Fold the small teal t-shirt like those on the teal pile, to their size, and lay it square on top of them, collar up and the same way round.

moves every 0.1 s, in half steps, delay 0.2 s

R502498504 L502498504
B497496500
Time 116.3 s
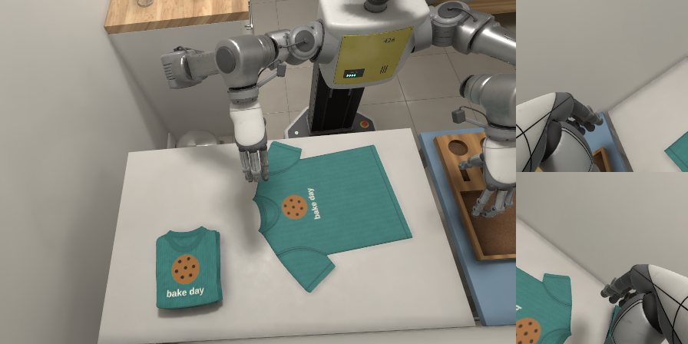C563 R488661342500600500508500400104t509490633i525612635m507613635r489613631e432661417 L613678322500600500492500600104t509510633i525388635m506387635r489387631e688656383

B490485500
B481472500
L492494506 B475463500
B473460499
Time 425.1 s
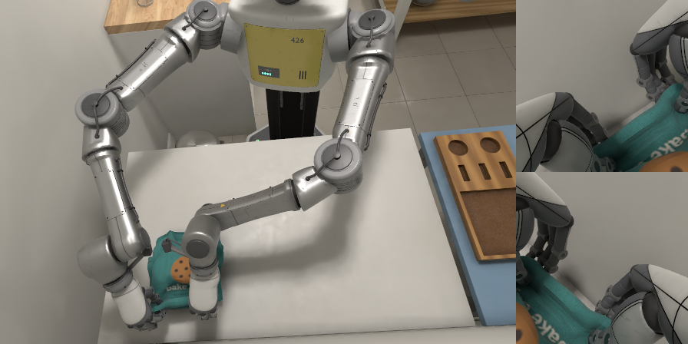C563 R417714260510599503529500404011t516537634i525564635m507564635r488565631e392647369 L447714265490600500498500600011t516462634i524435635m506436635r489436631e533654329

R501498496t499492500i500503500m500504500r500503500 L503496497t498510500i501496500m500496500r500496500
R502496498t498490500i500505500m500505500r500506500 L503496497t498512500i501494500m500494500r500494500e493496504
R504494499t498488499i500508500m500507500r500509500 L503494497t498513499i501492500m500492500r500492500
R504492499t498490499 L504490499t498510499
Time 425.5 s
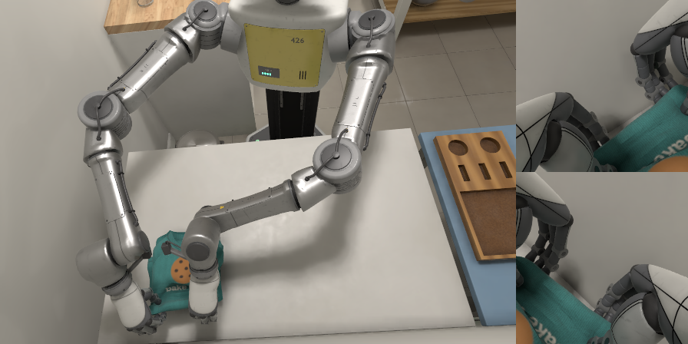C563 R416714259510599503529500404024t515529634i525569635m507569635r488569631e394647368 L447714264490600500499500600026t515472634i525430635m506430635r489430631e533653330

R502488502m500503500 L502488502
R503484503 L502484502t500502500
R503480503t500501500 L504480501t501496501
R504476501t501505501 L504478501t501493501
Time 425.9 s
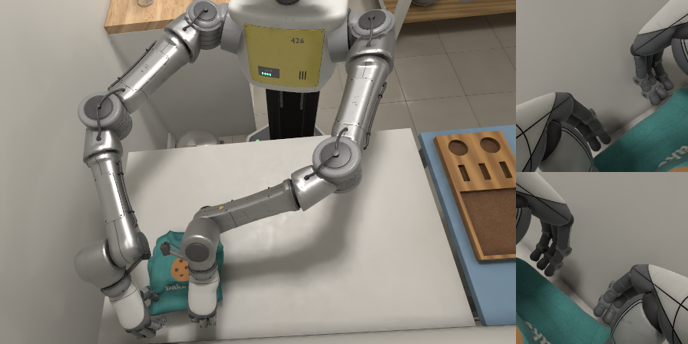C563 R416712258510599503529500404039t514520633i525575635m507575635r488576631e394647368 L447712263490600500499500600040t513481634i525425635m506425635r489425631e532652329

R504470501t501506501 L504474501t501493500
R502466502t501505500 L502468502
R503462505e507478496 L501462506
R502460510e502476502 L502458508
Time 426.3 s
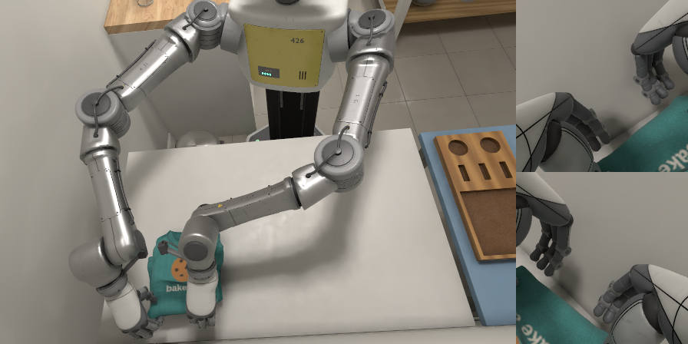C563 R417706258510599503529500404034t514525634i525575635m507575635r488576631e394644368 L447706263490600500499500600033t514474634i525425635m506425635r489425631e533649329

R500466510498498502500 L506466509500502500500
R496480509 L508478508500504500500
R492480512500496502500 L513482512500506500500
R489476517500494502500 L518476517502508498500
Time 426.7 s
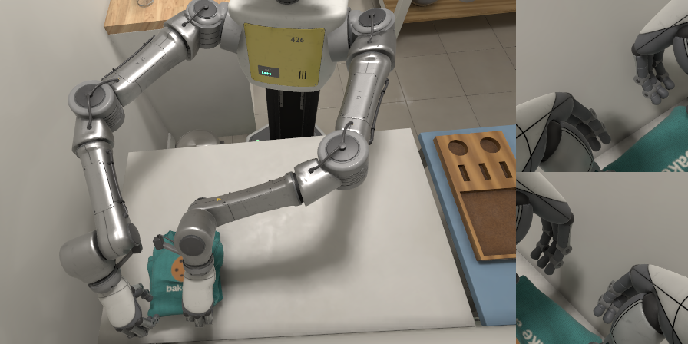C563 R416700259509600503529500404032t515526634i525575635m507575635r488576631e392639369 L447699264490600499500501600033t515474634i525425635m506425635r489425631e535645328

R485468524498492502500 L525468523502512498500
R480464531498490502500 L529462529500514498500
R475466536498488502500 L534466534499516496500e549474491
R474472540498488502500 L535474537501518496500
